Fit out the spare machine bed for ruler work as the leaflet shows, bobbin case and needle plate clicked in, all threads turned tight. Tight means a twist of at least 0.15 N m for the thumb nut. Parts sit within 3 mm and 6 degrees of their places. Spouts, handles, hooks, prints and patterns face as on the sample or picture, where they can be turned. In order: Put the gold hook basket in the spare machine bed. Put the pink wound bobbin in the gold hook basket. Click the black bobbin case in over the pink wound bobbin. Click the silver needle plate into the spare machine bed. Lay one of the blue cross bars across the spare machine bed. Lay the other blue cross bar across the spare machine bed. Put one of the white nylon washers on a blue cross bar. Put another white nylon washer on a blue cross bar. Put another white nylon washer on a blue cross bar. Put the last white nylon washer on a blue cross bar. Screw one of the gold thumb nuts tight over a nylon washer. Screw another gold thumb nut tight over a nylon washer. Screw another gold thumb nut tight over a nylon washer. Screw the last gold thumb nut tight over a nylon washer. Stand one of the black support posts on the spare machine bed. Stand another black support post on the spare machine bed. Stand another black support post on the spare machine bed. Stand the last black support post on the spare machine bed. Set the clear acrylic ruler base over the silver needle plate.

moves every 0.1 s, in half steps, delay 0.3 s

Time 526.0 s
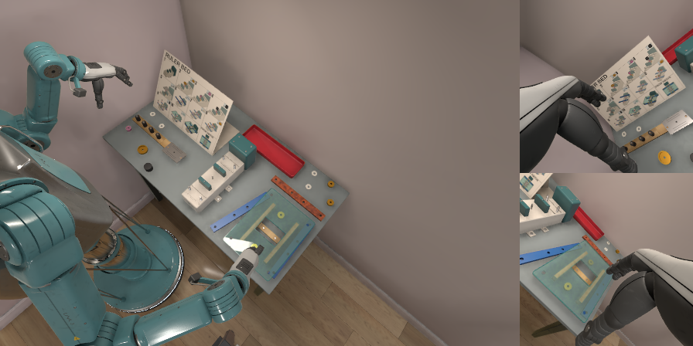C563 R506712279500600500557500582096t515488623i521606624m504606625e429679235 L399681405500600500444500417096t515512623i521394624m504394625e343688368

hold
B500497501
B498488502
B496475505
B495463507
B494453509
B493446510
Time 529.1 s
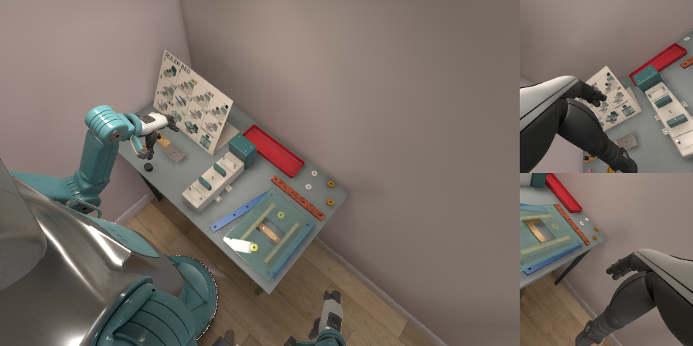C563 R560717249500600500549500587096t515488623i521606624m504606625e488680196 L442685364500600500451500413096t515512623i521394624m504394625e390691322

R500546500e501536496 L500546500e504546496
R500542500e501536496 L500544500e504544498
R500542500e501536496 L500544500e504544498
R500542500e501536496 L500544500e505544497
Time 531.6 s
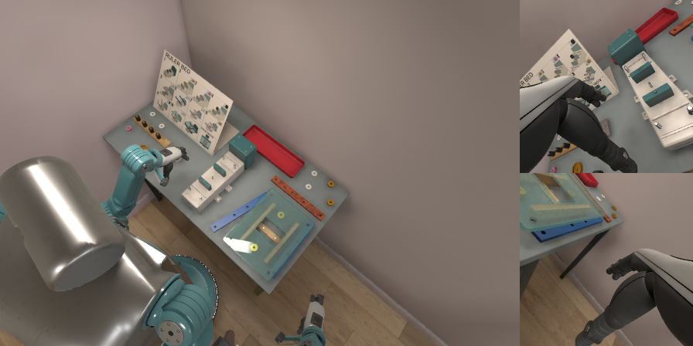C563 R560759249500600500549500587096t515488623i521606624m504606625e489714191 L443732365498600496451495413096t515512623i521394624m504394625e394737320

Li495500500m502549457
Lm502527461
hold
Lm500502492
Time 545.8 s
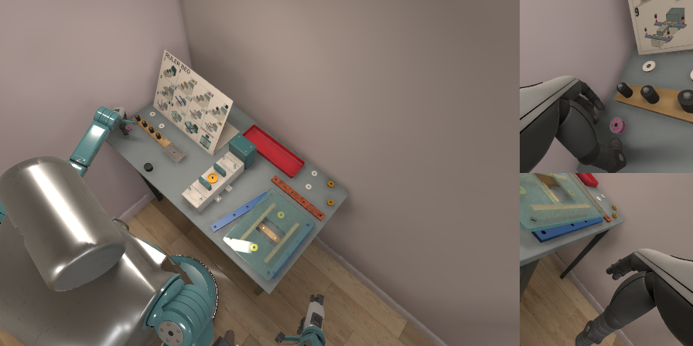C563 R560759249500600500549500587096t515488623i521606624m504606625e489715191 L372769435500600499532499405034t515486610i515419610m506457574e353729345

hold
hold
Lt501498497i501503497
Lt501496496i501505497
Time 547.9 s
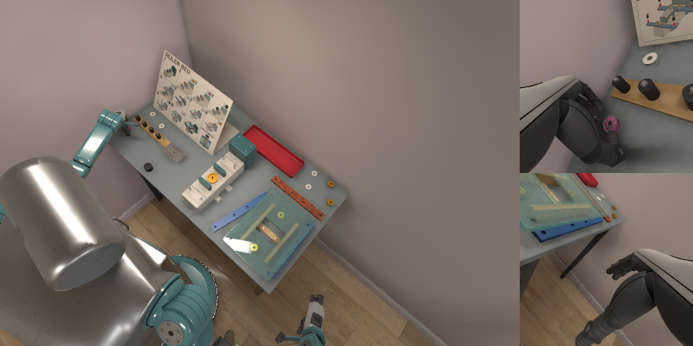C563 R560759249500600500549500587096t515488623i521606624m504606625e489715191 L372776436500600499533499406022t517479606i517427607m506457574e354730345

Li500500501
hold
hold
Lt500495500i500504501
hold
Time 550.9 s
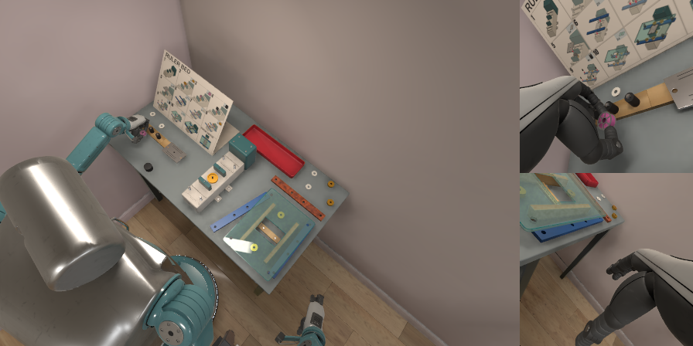C563 R560759249500600500549500587096t515488623i521606624m504606625e489715191 L399762418500600500459500409011t517472607i518436607m507456563e345729341

L584482449500558500500
L584482449499560499500
L581482449499560499500
L581484449499560499500
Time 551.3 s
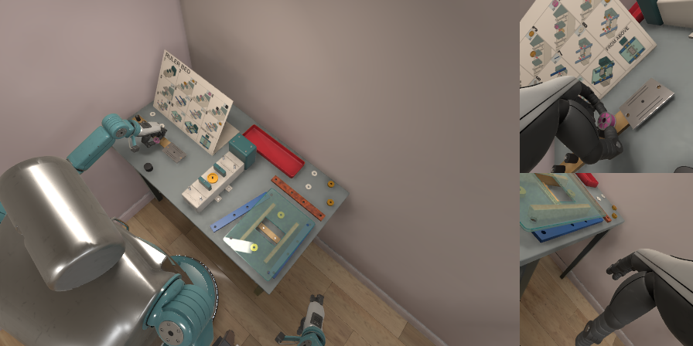C563 R560759249500600500549500587096t515488623i521606624m504606625e489715191 L414758409500600500429500430011t517472607i518436607m507455563e346727344

L582484447499558499500
L582486447499558499500
L582486447499560499500
L582486447499560499500
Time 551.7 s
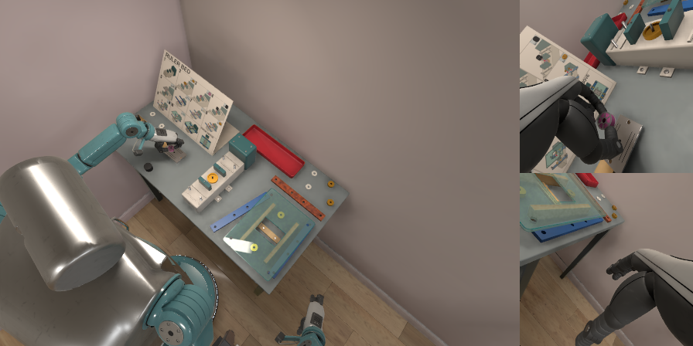C563 R560759249500600500549500587096t515488623i521606624m504606625e489715191 L434754396500600500404500472011t517472607i518436607m507455563e355725352

L584488449499558499500
L582490447499558499500
L582492447501558499500
L579494450501556499500
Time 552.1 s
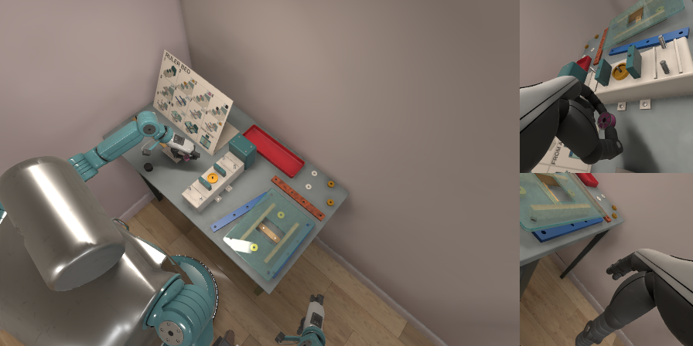C563 R560759249500600500549500587096t515488623i521606624m504606625e489715191 L451752385500600499401500515011t517472607i518436607m507455563e369722358

L571496454499552499500
L556504464499542499500
L538512475500528500500
L520514486500516500500
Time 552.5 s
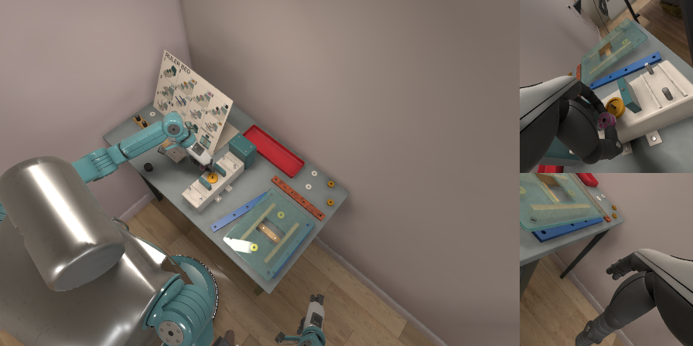C563 R560759249500600500549500587096t515488623i521606624m504606625e489715191 L468750375500600499416501554011t517472607i518436607m507455563e387717361

L508508494
L503502500
L500500500500500500500
hold
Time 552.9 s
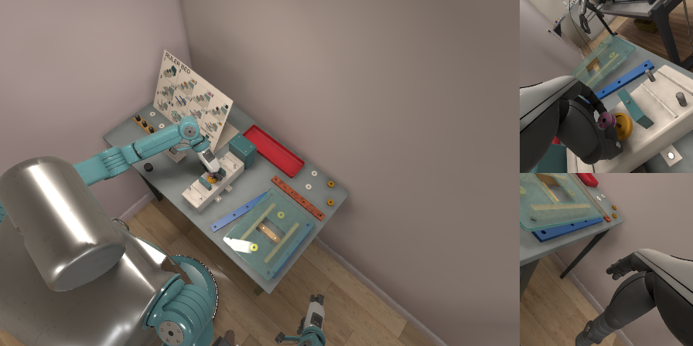C563 R560759249500600500549500587096t515488623i521606624m504606625e489715191 L473753371500600499424501565011t517472607i518436607m507455563e394714360

hold
L500502497503500500500
L500506494
L500510497
L500512500
L500514500
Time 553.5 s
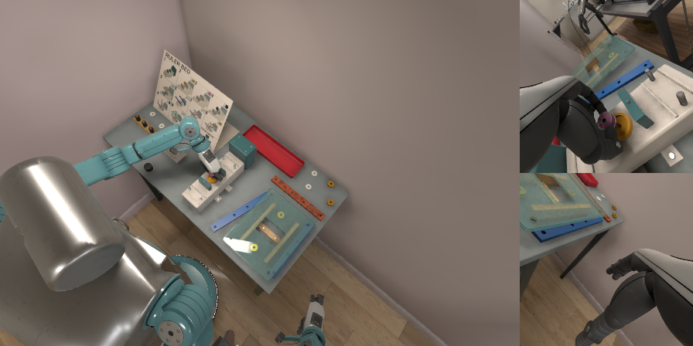C563 R560759249500600500549500587096t515488623i521606624m504606625e489715191 L473753371500600499424500566011t517472607i518436607m507455563e394714360

L500512500
L500512500
L500512500
L500512500
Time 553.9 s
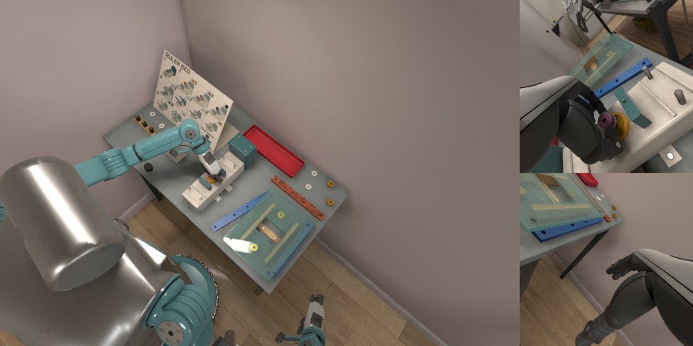C563 R560759249500600500549500587096t515488623i521606624m504606625e489715191 L473755370500600500424500565011t517472607i518436607m507455563e394715359

L500512500
L500510500
hold
L500500500
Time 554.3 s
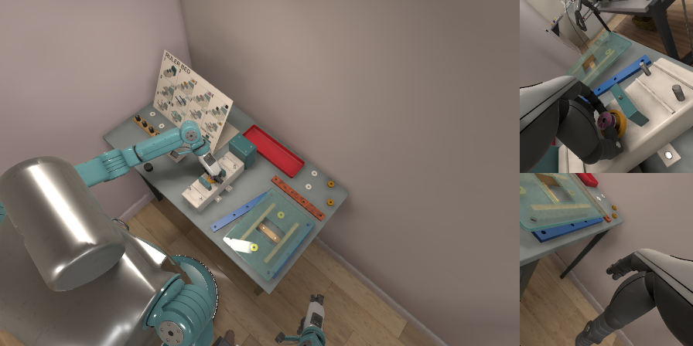C563 R560759249500600500549500587096t515488623i521606624m504606625e489715191 L473758370500600500424500566011t517472607i518436607m507455563e394716359

hold
hold
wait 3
Lt500496498i500505499
Lt500499499i500502499
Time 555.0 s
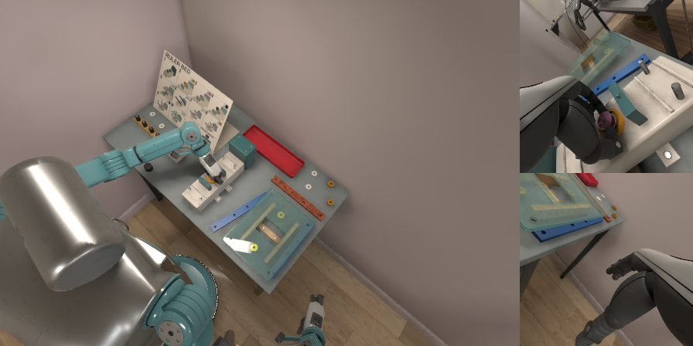C563 R560759249500600500549500587096t515488623i521606624m504606625e489715191 L473759370500600500424500566011t517472607i518436607m507455563e394716358

Lt500501500i500499500
Lt500502500
Lt500503500i500498500
Lt500503500i500498500
Lt499506502i499494500m500500502
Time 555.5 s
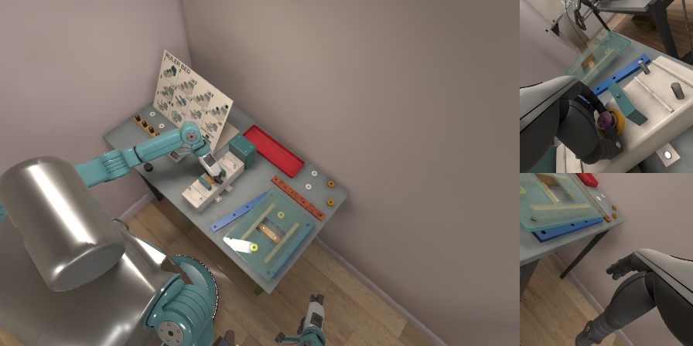C563 R560759249500600500549500587096t515488623i521606624m504606625e489715191 L473759370500600500424500565012t517472607i517435607m507455563e394716358

Lt499505500i499492500m500501506
Li499492500
Lt500503499i500497500m500500506
L500498500t500501500i500501500m500500506
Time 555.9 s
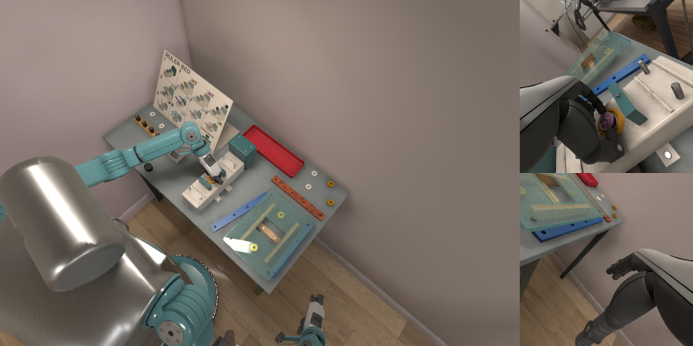C563 R560759249500600500549500587096t515488623i521606624m504606625e489715191 L473759370500600500424500565017t517476607i517432607m507455563e394716358

L500488500
L500476500t500499500
L500464500m500500501
L500456500
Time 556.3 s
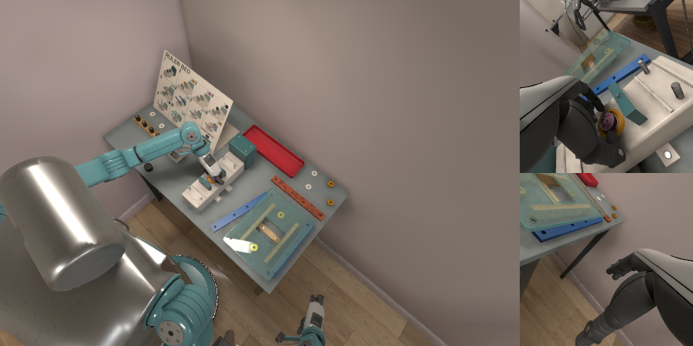C563 R560759249500600500549500587096t515488623i521606624m504606625e489715191 L473758370500600500424500566024t516480606i517426607m507456572e394716359

L500458500
L500466500
L500482500
Lm500500501
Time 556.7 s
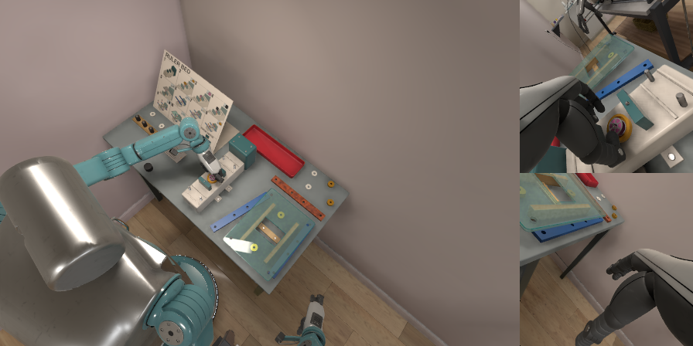C563 R560759249500600500549500587096t515488623i521606624m504606625e489715191 L473750370500600500424500566022t516479606i517427607m507457574e394714360

hold
L500500500
hold
Lt500501501i500499502
Lt501505508i500492510m499499511
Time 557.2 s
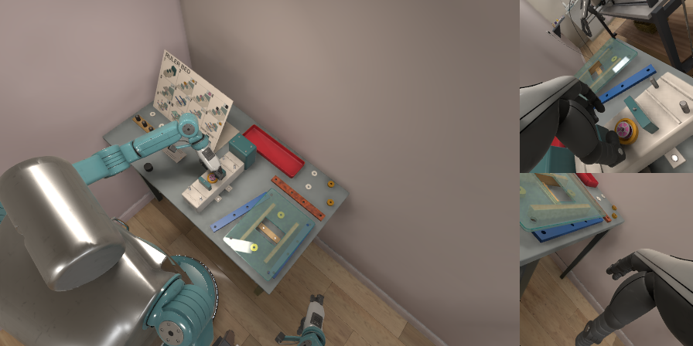C563 R560759249500600500549500587096t515488623i521606624m504606625e489715191 L473747370500600500424500566022t516479606i517427607m507457574e394713361

Lt503516516i501480517m498486535
Lt500526516i505473514m499463547
Lt499526509i507478506m501442537
Li506491501m502456517
Lt498508499i503496499m501473502
Lt499504499m500488499
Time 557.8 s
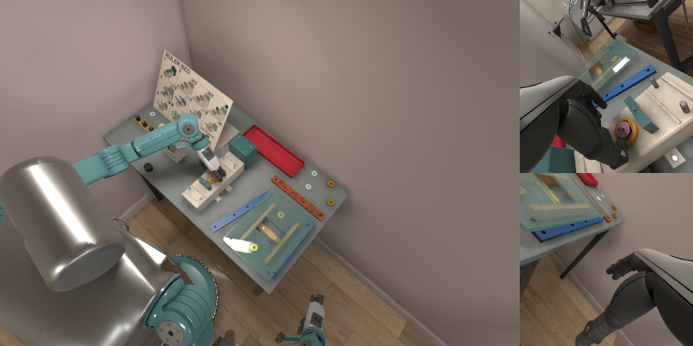C563 R560759249500600500549500587096t515488623i521606624m504606625e489715191 L473747370500600500424500566053t518494622i517406624m505445609e394713361

Lt499502499
Lm500496500
L493488502t500493501i501503500m500508500
L483466504t500488501i501509500m500512500
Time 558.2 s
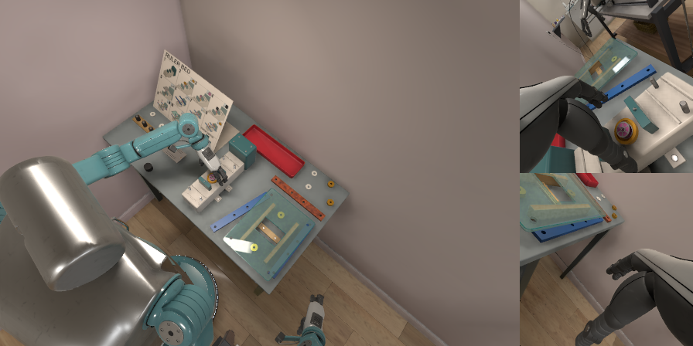C563 R560759249500600500549500587096t515488623i521606624m504606625e489715191 L473747370500600500424500566096t516511623i523397625m506397625e394713361

L458460511t500484501i501508499m500512500e459486528
L427474518t499487500i500505498m500512500e429492528
L405494525t499487500i500506499m500512500
L397512526t500493500i500511500m500512500
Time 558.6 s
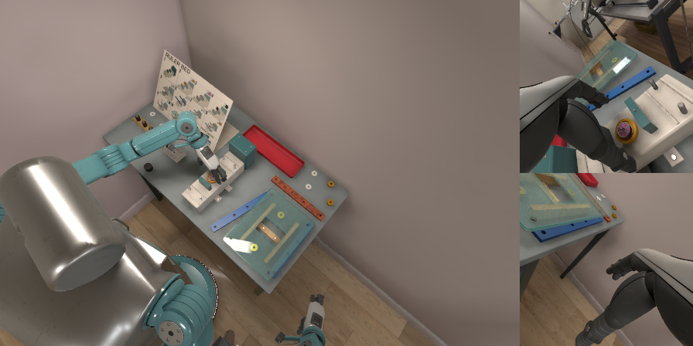C563 R560759249500600500549500587096t515488623i521606624m504606625e489715191 L472744371500600500424500565089t516506624i524403627m506401625e393713362

L394526526t500493500i500512500m500505500
L394532526i500505500m500505500
L395536527t500501500m500501500
L397540526t500496500i500501500m500503500
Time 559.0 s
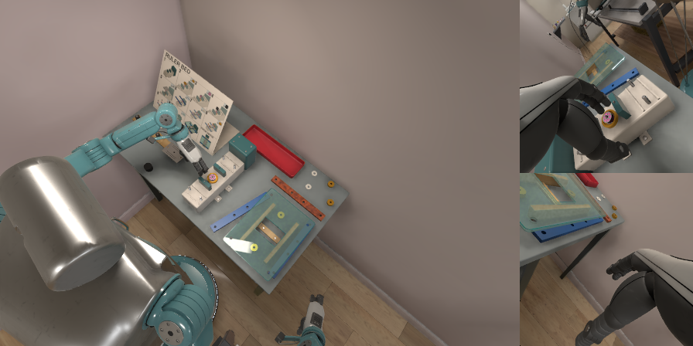C563 R560759249500600500549500587096t515488623i521606624m504606625e489715191 L451742376501600500424500565058t515489624i524415625m506417625e371714365

L399544525t500499500i500502500
L399546525t500497500
L405546525t500493500i500504500m500504500
L412544523t500499500i500501500m501500500
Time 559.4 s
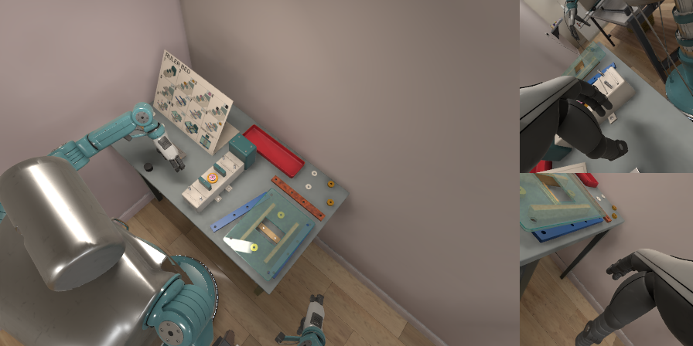C563 R560759249500600500549500587096t515488623i521606624m504606625e489715191 L432749381501600500424500565054t515488624i524419625m506420625e357715363

L427536518t500501500
L445528513m500498500
L465518509
hold
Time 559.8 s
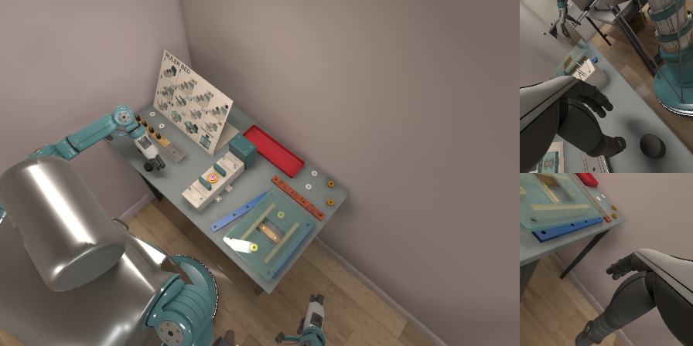C563 R560759249500600500549500587096t515488623i521606624m504606625e489715191 L409760386500600500424500565046t515483624i524422625m506422625e341713358

L496502502
hold
hold
L501520499
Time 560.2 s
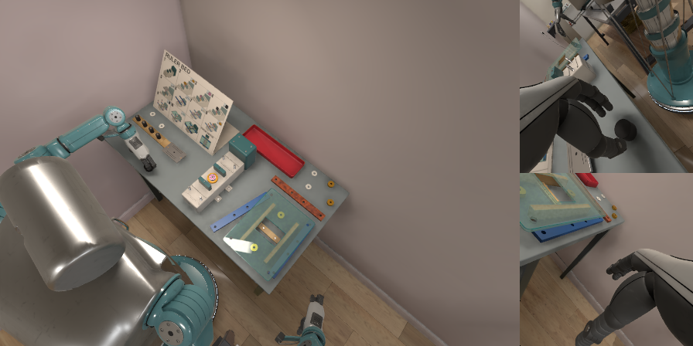C563 R560759249500600500549500587096t515488623i521606624m504606625e489715191 L403763388500600500424500566049t515485624i524421625m506421625e338713357

L501540499
L501546499
L501536499
L500520497
hold
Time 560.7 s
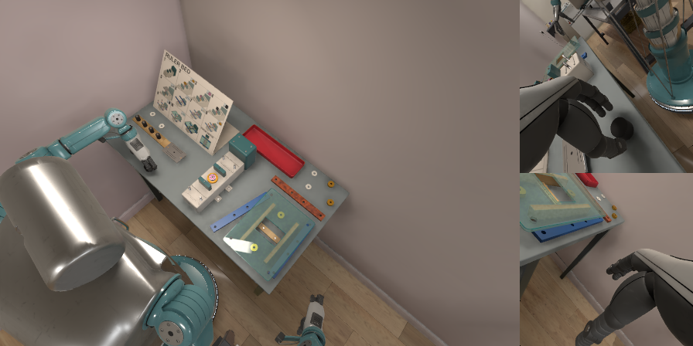C563 R560759249500600500549500587096t515488623i521606624m504606625e489715191 L403768388500600500424500565049t515485624i524421625m506421625e340715356

L499500501
hold
hold
Lt500495500i500505500m500505500
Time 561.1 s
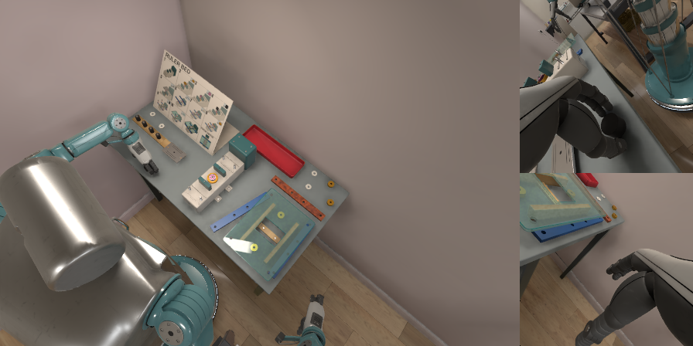C563 R560759249500600500549500587096t515488623i521606624m504606625e489715191 L403772387500600500424500565049t515485624i524421625m506421625e340716355

hold
Lt500495500i500505500m500505500
Lt500496500i500505500m500505500
Lt500496500i500505500m500505500
Lt500496500i500505500m500505500
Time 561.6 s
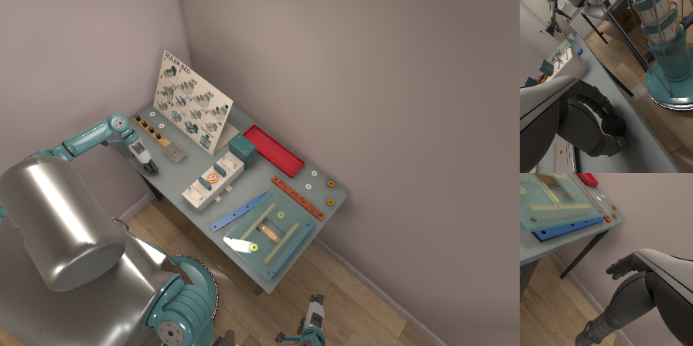C563 R560759249500600500549500587096t515488623i521606624m504606625e489715191 L403772388500600500424500565041t515481624i524425625m506425625e340716355

Lt500496500i500505500m500505500
Lt500496500i500505500m500505500
Lt500499500i500505500m500505500
Lt500499500i500501500m500501500
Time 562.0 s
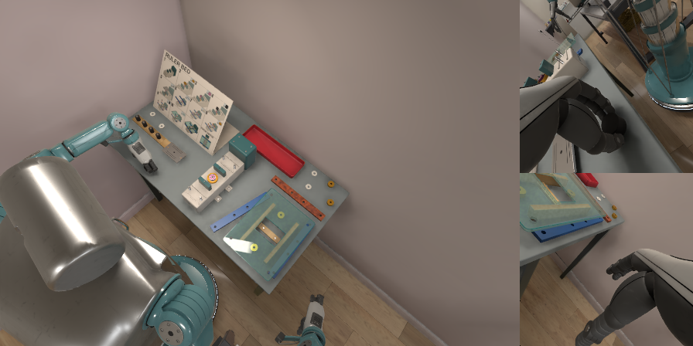C563 R560759249500600500549500587096t515488623i521606624m504606625e489715191 L403772388500600500424500565030t515477624i524432625m506432625e340716355

Lt501485496i499506498m500505497
Lt503471491i498512496m500511495
Lt504463486i497517494m499516493
Lt504466486
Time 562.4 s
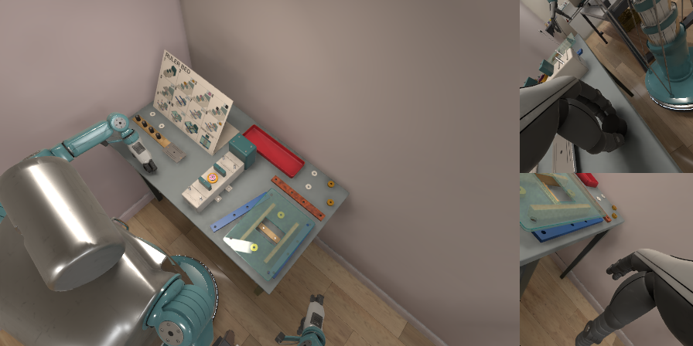C563 R560759249500600500549500587096t515488623i521606624m504606625e489715191 L403772388500600500424500565028t515477625i524434626m506434626e340716355

L501492499t503466486i497518494m499517493
L504476498i497519493
L517460496
L541452491
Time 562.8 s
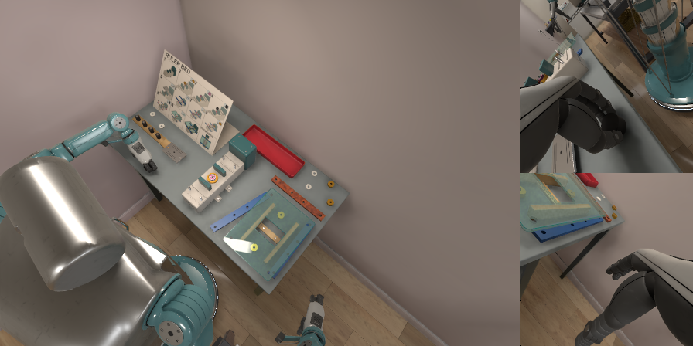C563 R560759249500600500549500587096t515488623i521606624m504606625e489715191 L403771388500600500424500566023t516472624i524434625m505435625e340716355

L566448484
L584444478
L594444476
L596446476
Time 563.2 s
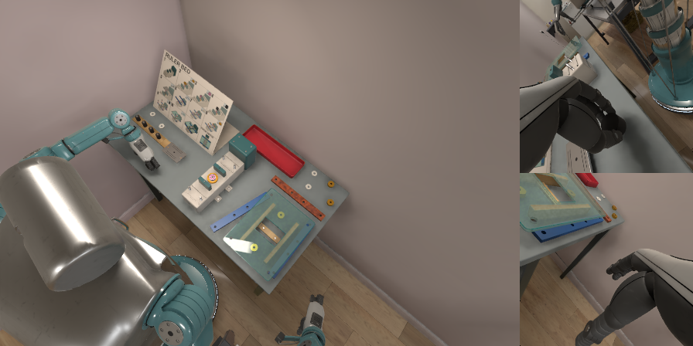C563 R560759249500600500549500587096t515488623i521606624m504606625e489715191 L409763386500600500424500565023t515472624i524434625m504435625e341715357

L599450476
L601452475
L601456475
L601460475
